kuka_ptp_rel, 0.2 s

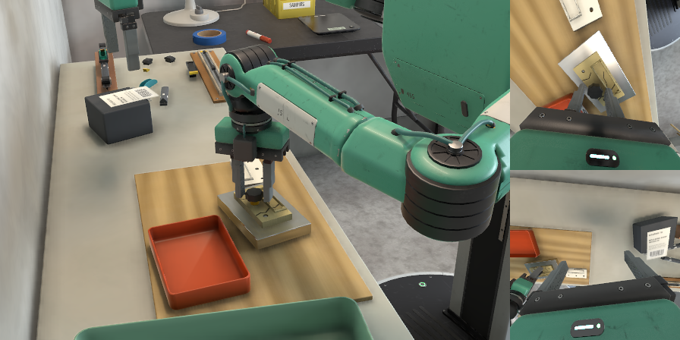R joints 112 45 -98 88 -75 98 -137, 631 -288 246, 0 0 -100, 0 -100 0, 110. L joints 81 18 -82 103 83 -97 126, 520 -5 68, 1 1 -100, -68 73 0, 38. Torso joints 511. Camera 940 818 604, -40 -78 -47, -88 47 -3

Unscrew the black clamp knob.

L: PTP_REL {A1 0.70, A2 -0.07, A3 -0.75, A4 -0.31, A5 0.81, A6 0.51, A7 -23.77}
